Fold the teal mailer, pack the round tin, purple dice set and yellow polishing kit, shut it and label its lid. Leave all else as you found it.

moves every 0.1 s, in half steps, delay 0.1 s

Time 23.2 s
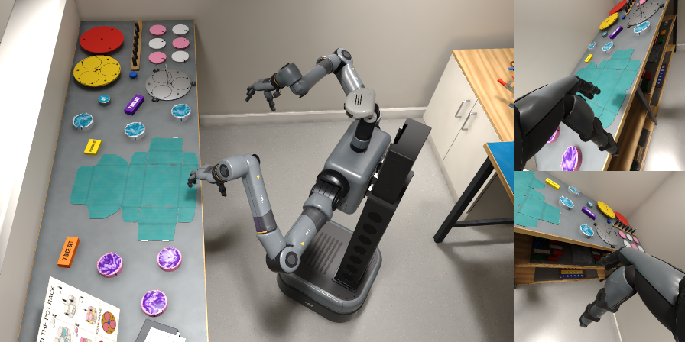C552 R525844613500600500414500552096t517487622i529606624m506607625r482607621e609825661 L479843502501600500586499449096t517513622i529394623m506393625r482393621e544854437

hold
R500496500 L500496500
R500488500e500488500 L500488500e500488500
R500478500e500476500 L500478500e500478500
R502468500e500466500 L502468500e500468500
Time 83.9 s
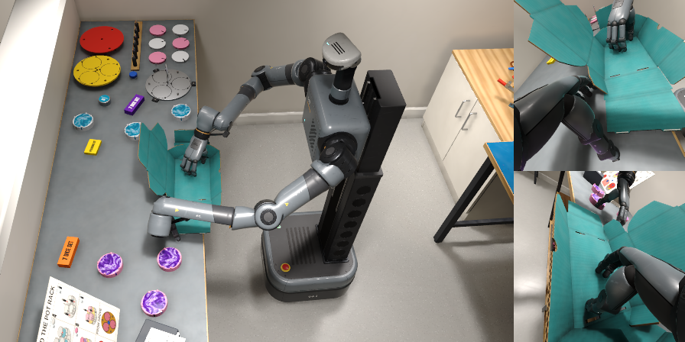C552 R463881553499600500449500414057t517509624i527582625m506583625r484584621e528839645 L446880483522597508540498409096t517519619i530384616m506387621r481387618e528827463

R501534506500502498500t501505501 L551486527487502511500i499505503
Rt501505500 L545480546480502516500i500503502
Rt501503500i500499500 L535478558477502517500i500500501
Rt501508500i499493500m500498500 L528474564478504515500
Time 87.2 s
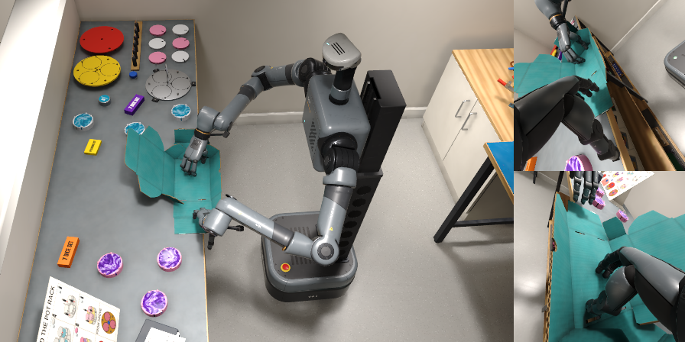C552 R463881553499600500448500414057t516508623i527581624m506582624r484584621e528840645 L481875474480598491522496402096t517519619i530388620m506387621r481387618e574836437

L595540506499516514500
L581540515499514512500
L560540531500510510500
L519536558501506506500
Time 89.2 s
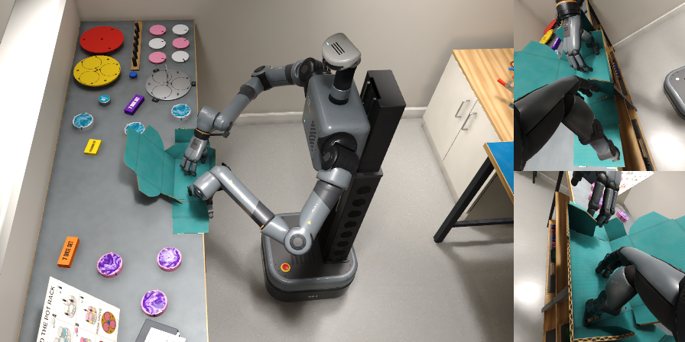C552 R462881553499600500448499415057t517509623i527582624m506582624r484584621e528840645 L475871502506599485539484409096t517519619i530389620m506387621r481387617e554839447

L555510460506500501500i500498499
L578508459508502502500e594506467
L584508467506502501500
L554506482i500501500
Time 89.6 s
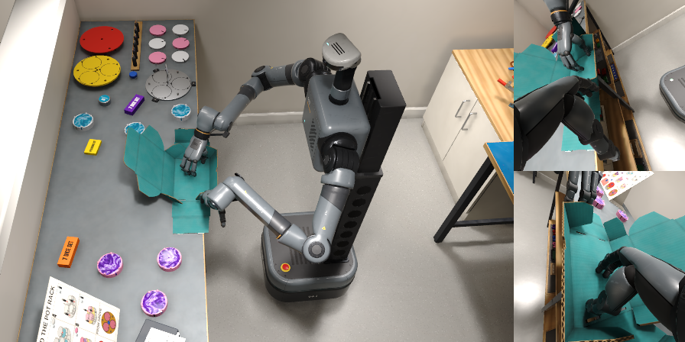C552 R462881553499600500448500415057t517509623i527581624m506582624r484584621e528840645 L489873494504599490539489408096t517519619i530387619m506387621r481387618e569840441

hold
L494504501500500498500
hold
L498508501504498501500
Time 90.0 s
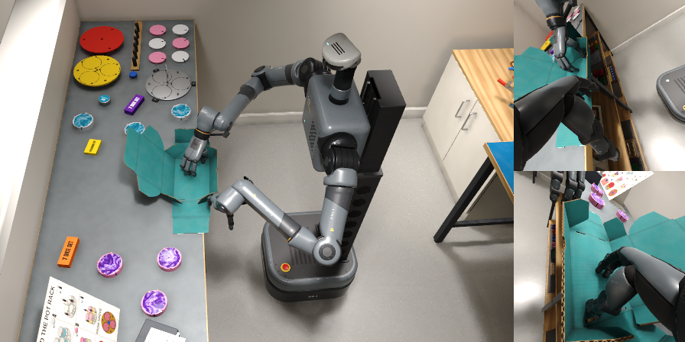C552 R462881553499600500448500415057t517509623i527582624m506582624r484584621e528840645 L493873493504599490539489408096t517519619i530388620m506387621r481387618e577839438

L515538508520490513500
L532572512539480526500
L542586512546474532500
L540588512547472534500
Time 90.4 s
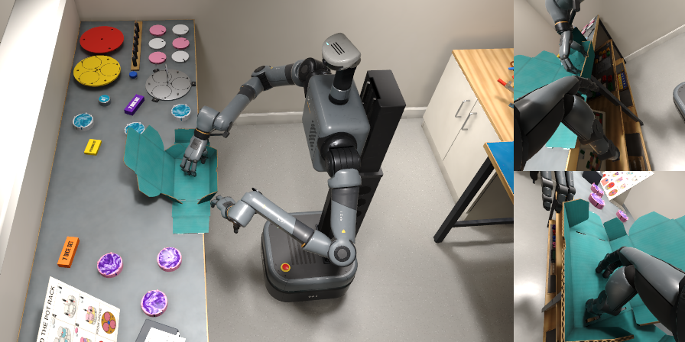C552 R462881553499600500448500415057t517509623i527582624m506582624r484584621e528840645 L498883495491599510548513413096t517519619i530388619m506387621r481387618e591844441

L534588514547474534500
L522588509545474534500
L490586500545472534500e538552598
L460576495542474531500e488564600
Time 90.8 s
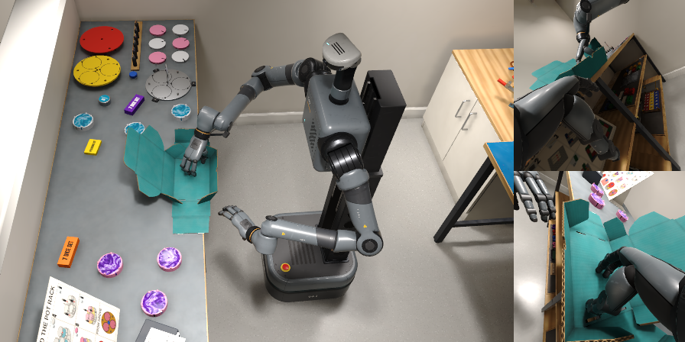C552 R462881553499600500448500415057t517509623i527582624m506582624r484584621e528840645 L504901499462584538555554436096t517519619i530388619m506387621r481387618e617852457

L449544498526484519500e463546561
L451514499509496506500
L453502497
L458502496
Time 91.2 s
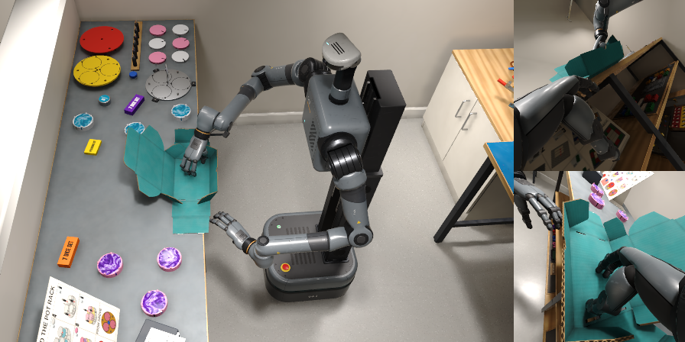C552 R462881553499600500448500415057t517509623i527582624m506582624r484584621e528840645 L494908498448572547553570452096t517519619i530388619m506387621r481387618e612861471

L472502497
hold
hold
hold
hold
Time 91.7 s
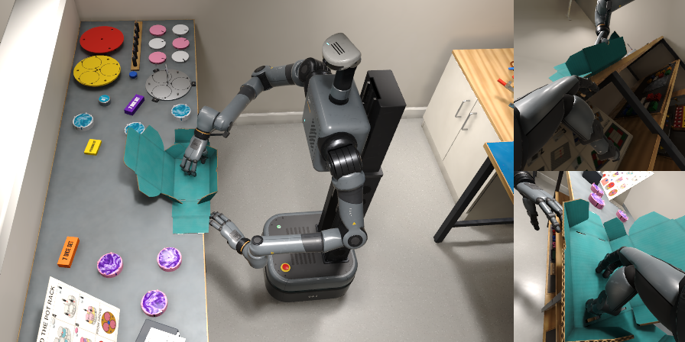C552 R462881553499600500448500415057t517509623i527582624m506582624r484584621e528840645 L489908498449572547553569451096t517519619i530388619m506387621r481387618e607863470

hold
L498502500
hold
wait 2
L497478497t500495503i500503502m500506503r501507503
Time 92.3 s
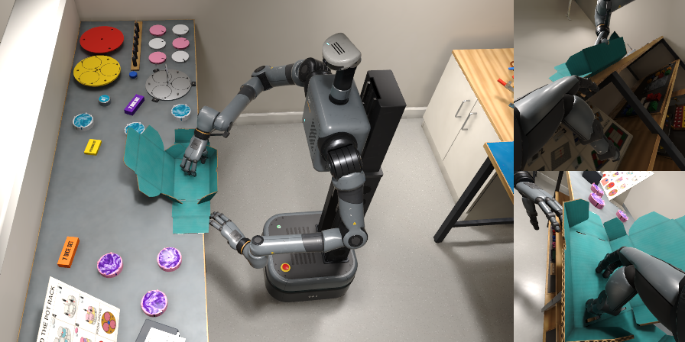C552 R462881553499600500448500415057t517509623i527582624m506582624r484584621e528840645 L490908498449572547553569451096t517519619i530388619m506387621r481387618e608863470

L495454495t500489505i499508505m500511504r501513503
L493446494500502500500t500488505i499509505m500512503r501513502
L489448493499504498500t500488502i499512503m500511501r501510501
L484446496499508498500t500491501i499511501m500512500r501510500
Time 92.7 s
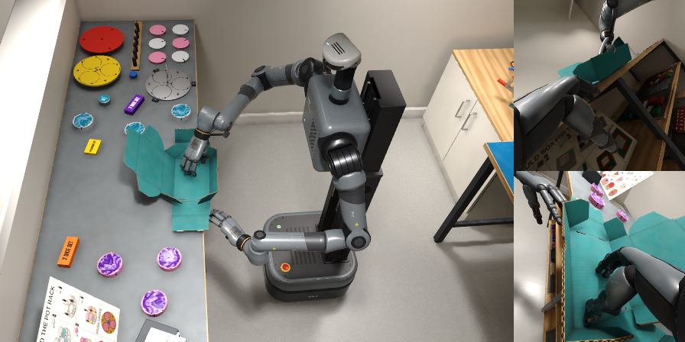C552 R462881553499600500448500415057t517509623i527582624m506582624r484584621e528840645 L489897497450573547553569450091t517506624i529398625m506400625r483403621e609860465

L480446499498512500500t500489500i499510500m500512500r501511500
L474450504499516498500t500489500i499511500m500512500r501510499
L471450511499518498500t500489500i499512500m500512500r501511500e456488461
L469456517495522495500t500489500i499511500m500505500r500505500
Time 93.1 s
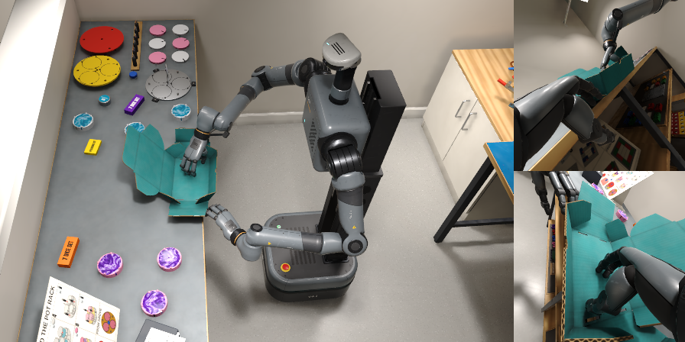C552 R462881553499600500448500415057t517509623i527583624m506582624r484584621e528840645 L486887497455574551548568445065t517494624i527411625m506415625r484416621e605858460

L467460519490526491500t500497500i500504500m500504500r500503500
L466466523486530490500t500497500i500504500
L465468525484532490500t500502500i500501500m500501500
L469474527482530490500t500494500i500504500m500501500
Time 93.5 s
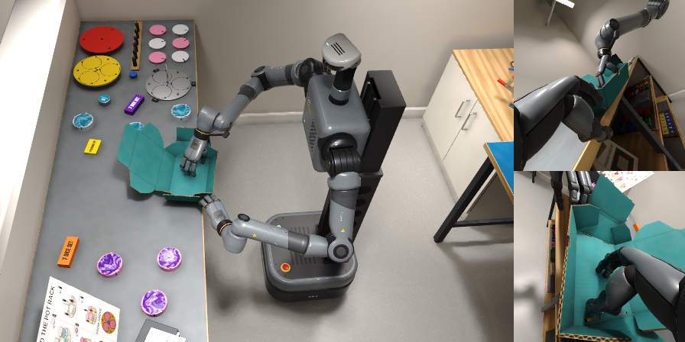C552 R462881553499600500448500415056t516510623i527583624m506583624r484584621e528840645 L481878501470580552539560430051t517488624i527419625m506421625r485422621e591854452

L476480533480526489500t501486498i499508499m500503499
L480488539478522491500t501482498i499510499m500504499
L483494545478522491500t500503500i501494500m500497500
L486502548478518491500i501486502m500495501r500497500
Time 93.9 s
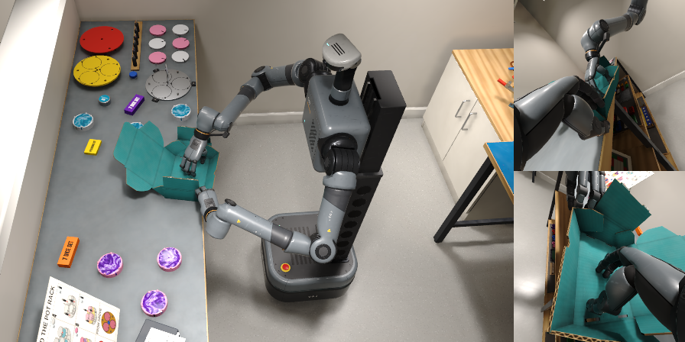C552 R462881553499600500448500415056t515510623i527582624m506582624r484584621e528840645 L477874507484589543528546416028t518474622i525435622m506425624r485423621e575849447

L487508546481512493500i502480503m500494501
R505532505 L492512535489506495500i502476503r500497500
L493510513499500498500i502481501m500496501r500497500
L496506481512490501500
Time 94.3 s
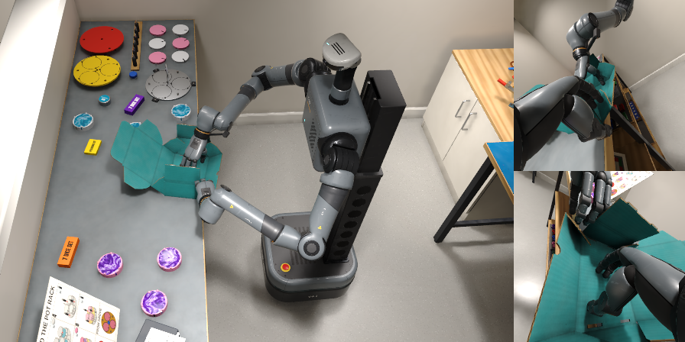C552 R462881554499600500448499415057t514508623i527582624m506583624r484584621e528840646 L476874514491593534522535409049t517485624i527417625m506422624r485422620e566846447

R503534503 L501504455523482506500i500496500r500496501
L506512442533474510500i500501500m500497500
L508524440536468513500i500504500
L513542439532466514500i499506500m500501500
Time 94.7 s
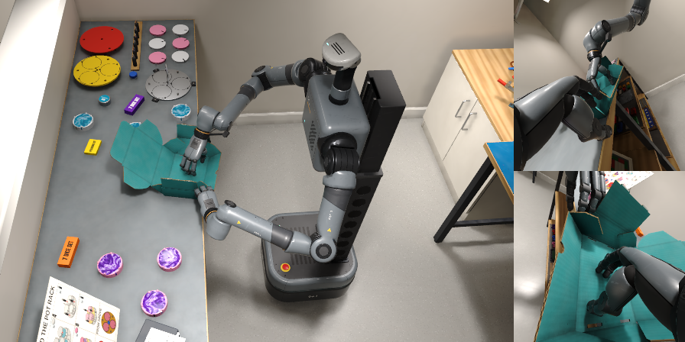C552 R462881554499600500448499415057t514508623i527582624m506583624r484584621e528840646 L477875505479585549532553422054t517486624i527411625m506418625r484419621e576850448

L512552441526468512500i499508500m500502500r500501500
L506536465515480508500i499507500m500503500r500502500
L499516487
hold
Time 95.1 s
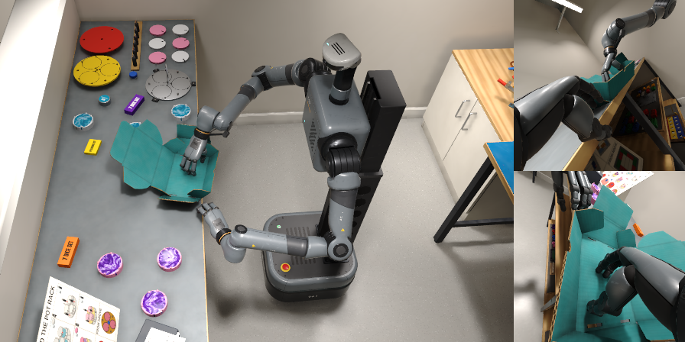C552 R462881554499600500448499415057t514508623i527581624m506582624r484584621e528840646 L479882496463574556540567438049t517486624i527420625m506421625r484420621e591856454

hold
R503506503 L520464509494490490500t500503500i500497500m500497500r500498500
R502482507499502496500t503502501i500502500 L541426518490478481500t500508500i501492500m500491500r499492500
R493478519498518500500m500501500 L536414531489472477500t500514500i501487500m500486500r499487500
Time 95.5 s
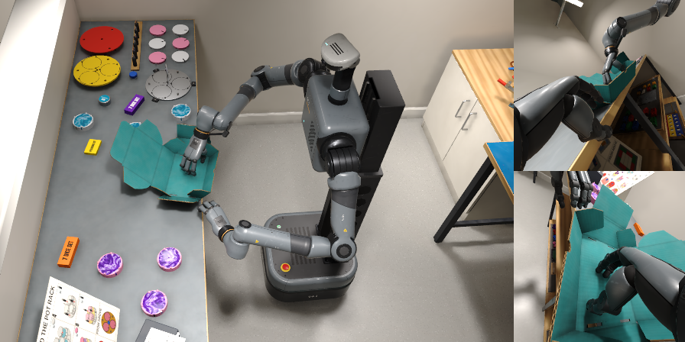C552 R462881554500600500448501415056t516510623i527582624m506583625r484584621e528839646 L482877496464578552547563438051t517487624i527419625m506419625r484419621e594855452

R484486533500532502500t501499500i500502500m500501500 L515422541487470476500t500517500i502484500m500484500r499484499
R488508524500524500500t500499500r500501500 L481440545488466474500t500515500i501486500m500483500r499484499
R491522510 L448458547488462472500t500517497i502484497m500483498r498483498e425522513
R495530503 L425470546487460470500t500517493i502484493m500485495r498484496e389546541
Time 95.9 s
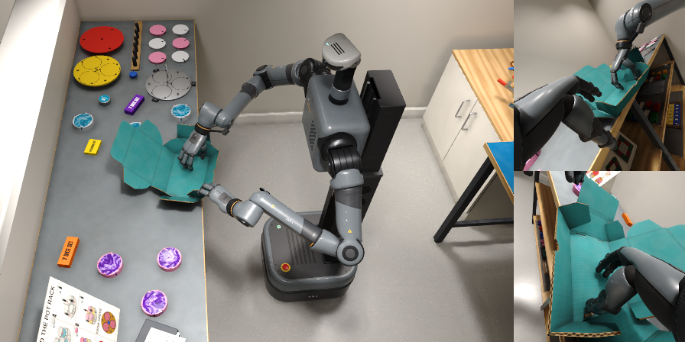C552 R460879558500600500435500424058t517510623i527584624m506584625r484584621e530840648 L483862504469588535571546447092t517507624i528400625m506399625r483399621e598846443

R498530500 L412474549484454465500t500519492i502485492m500484492r499488495
R501532502 L404484549482448463500t500517490i502483489m500482488r498483489
R501534502m500502500 L393504544480446462500t500514489i502485489m500488491r499488491
L385522540481448460500i501489491m500490492r499492494
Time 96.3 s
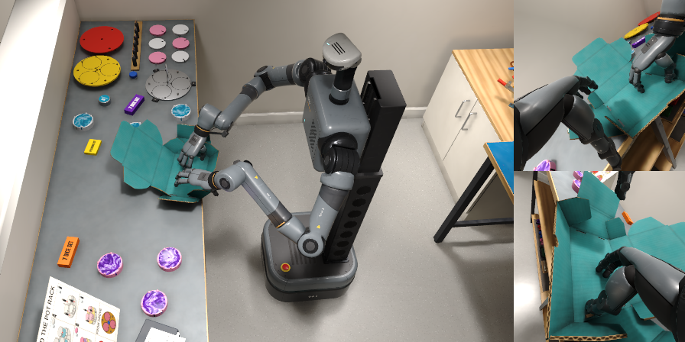C552 R460881558499600500435499424059t516508623i527584624m506583624r484584621e530841647 L465857514485598516594519472096t517529614i531379614m506378615r481379612e568853454

Rt501502501 L383528540481450460500t500504495r499493494
Rt501503501 L403522534483458467500m500496497
Rm500503501 L448514518490478481500
Rt501504501i500501501 L485508505496494493500
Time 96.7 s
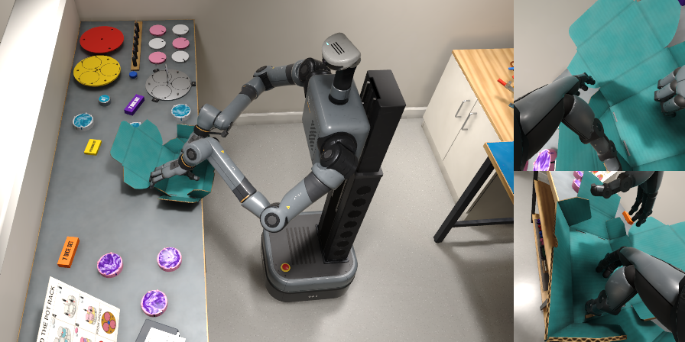C552 R460881558500600500435500424060t517507623i527584624m506583624r484584621e530841647 L445861521507600501600493504096t516535607i532371607m506370609r480371605e537845472

hold
hold
Rt501504500m500503501 L494506501
Rt501502500m500501501 L494506501
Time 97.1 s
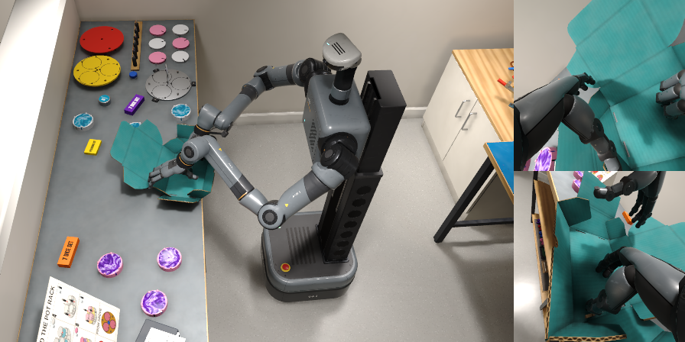C552 R460881558499600500435500424060t517508624i527584625m506584624r484584621e530841647 L445862521508600500600492504096t516535607i532371607m506370608r480370605e535843474

Rt501505500i500498500m500499500 L496522499
Rt501507500i500496500m500498500 L499540498
Ri500497500 L503542497
Rt500506500m500499500 L509532498
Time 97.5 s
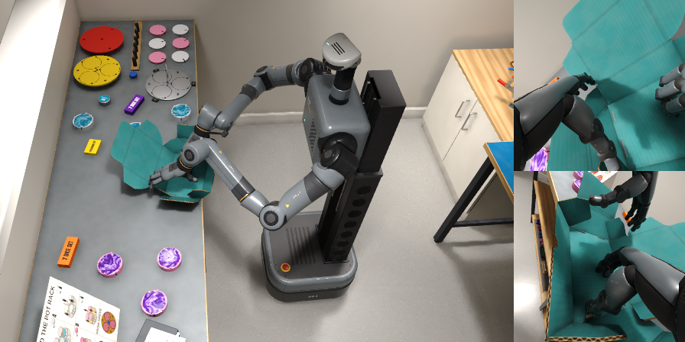C552 R460881558499600500435499424060t516507623i527583625m506584624r484584621e530841647 L445867521509600500600491504096t516535607i532371607m506370608r480370605e536845474

Rt500506500i500499500 L513518497
Rt500505500 L517510498500504498500
Rt500504500 L523506499501506496500m500503502
L527504500499506494500
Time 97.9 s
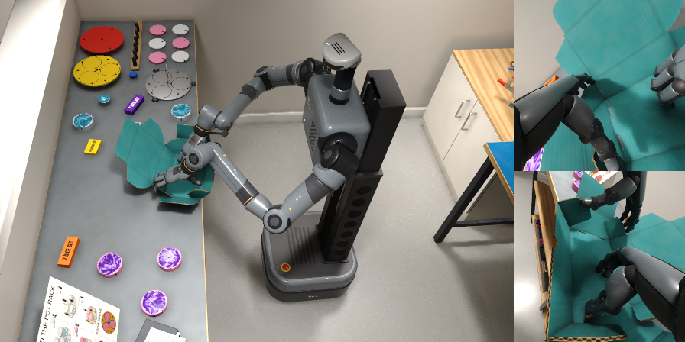C552 R460881558499600500435499424060t516507623i527583625m506584624r484584621e530841647 L449869520508600500600492503096t516535607i532371607m506366606r480370605e539847472

Rt501503500i500500499m500501500 L526504502499508494500m500506504
Ri500501500 L526508504499508494500
L528510505501508496500m500507504
L527512507501508496500m500506504
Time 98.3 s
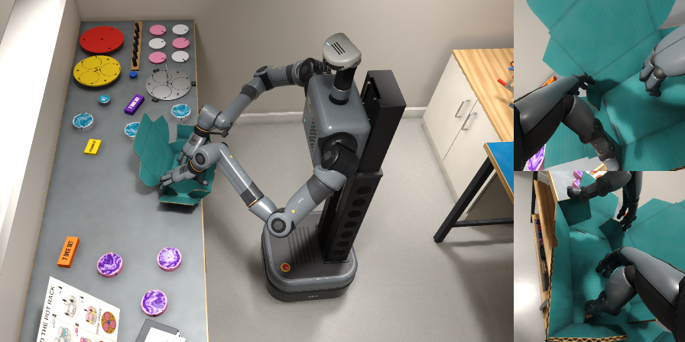C552 R460881558499600500435500424060t516507623i527583624m506584624r484584621e530841647 L455868521509600499600491498096t516535607i532371607m506369608r480370605e543849470

L523508508501508496500
L521512507499508496500
L516514504499508498500
Rt500502501 L508516502500508500500m500499500
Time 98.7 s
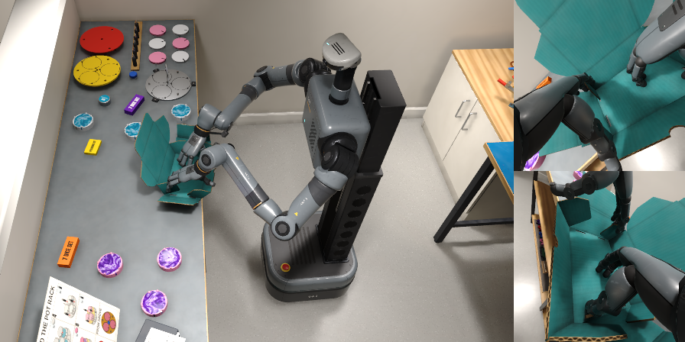C552 R460881558499600500435499424060t516507623i527584625m506584624r484584621e530841647 L461870522510599499599490492096t516535607i532371607m506373610r480370605e547851468

L502520500501506504500m500499499
L498520500502502511500m500499499
L496520499501500513500m500499499
L496520499501500513500m500499499
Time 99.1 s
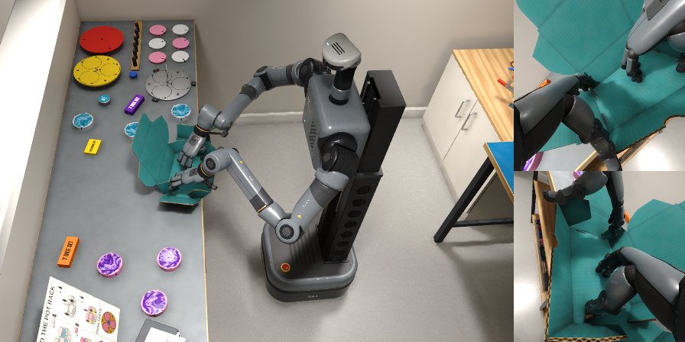C552 R460881558500600500435500424060t516507623i527583625m506584624r484584621e530841647 L463874522504600499599496489096t516535607i532371607m506372610r480370605e551853467

L496516499502500509500m500499499
Rt500503500 L496510501501500504500m500499499
Lt501499501
Ri500499500 Lm500499500
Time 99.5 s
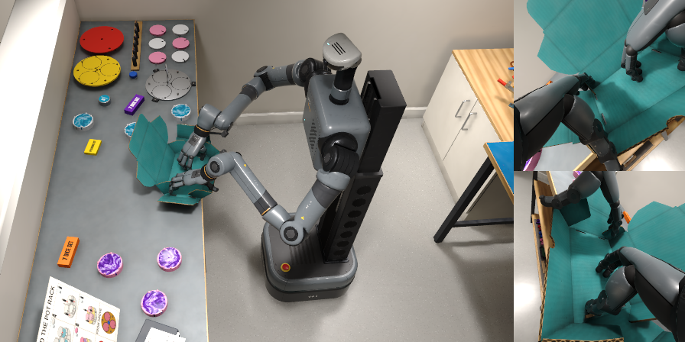C552 R460881558499600500435500424060t516507623i527584625m506584624r484584621e530841647 L463875522499600500599501489096t516537606i532371607m506371608r480370605e555855466

Lt501497504
Lt501494507
Lt501494506
Ri500500501
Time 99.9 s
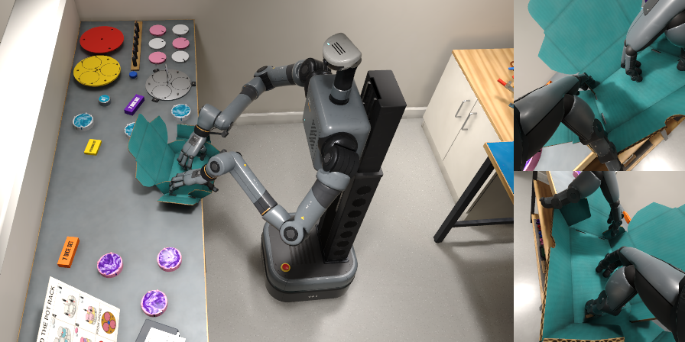C552 R460881558499600500435499424060t516507623i527584624m506584624r484584621e530841647 L463875522499600500599501489096t517534610i532371607m506370608r480370605e555855466

hold
L492508500
Rt501502501
hold
Ri500500499
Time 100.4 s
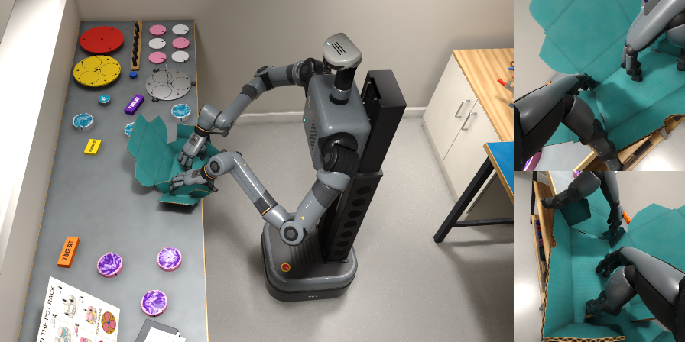C552 R460881558499600499435499424060t516508623i527583625m506585624r484584621e530841647 L463875522499600500599501489096t517534610i532371607m506370608r480370605e555854465

Rt501503500i500499499m500499500
Rt501505500
hold
Rt501504501
Rt501503501
Ri500500501 L486496497t500499501
